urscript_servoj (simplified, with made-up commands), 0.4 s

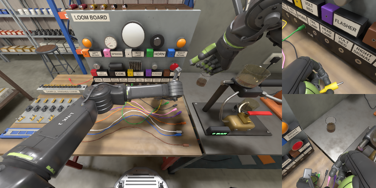R joints 109 55 -72 119 -90 103 -38, 437 -196 316, 27 56 -78, 41 -80 -44, 11, tips 18 28 106, 17 65 107, 6 44 74, -10 40 66, -21 39 60. L joints 76 -9 -90 73 -141 91 -25, 535 -149 55, 34 -47 -82, -52 -82 25, 1, tips 18 -35 106, 19 -56 108, 6 -45 62, -10 -43 56, -22 -42 51. Torso joints 421. Base. Head 0 47. Camera 103 -3 530, 68 0 -73, 0 -100 0
right: servoj([1.9010, 0.9670, -1.2613, 2.0835, -1.5708, 1.8042, -0.6690])
right: rq_move(225)
right: set_thumb([0.018, 0.028, 0.106])
right: set_index([0.017, 0.065, 0.107])
right: set_middle([0.006, 0.044, 0.074])
right: set_ring([-0.010, 0.040, 0.066])
right: set_little([-0.021, 0.039, 0.060])
left: servoj([1.3313, -0.1540, -1.5645, 1.2813, -2.4536, 1.5896, -0.4382])
left: rq_move(252)
left: set_thumb([0.018, -0.035, 0.106])
left: set_index([0.019, -0.056, 0.108])
left: set_middle([0.006, -0.045, 0.062])
left: set_ring([-0.010, -0.043, 0.056])
left: set_little([-0.022, -0.042, 0.051])
set_torso([0.421])
set_base([0.000, 0.000, 0.0000])
set_head([-0.0003, 0.8215])

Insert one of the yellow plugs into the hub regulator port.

right: servoj([1.9003, 0.9679, -1.2616, 2.0843, -1.5712, 1.8038, -0.6690])
left: servoj([1.3042, -0.0744, -1.5392, 1.3552, -2.4260, 1.5396, -0.1704])
left: rq_move(255)
left: set_thumb([0.019, -0.041, 0.103])
left: set_index([0.020, -0.050, 0.105])
left: set_middle([0.006, -0.045, 0.063])
left: set_little([-0.021, -0.041, 0.052])
set_head([0.0019, 0.8215])
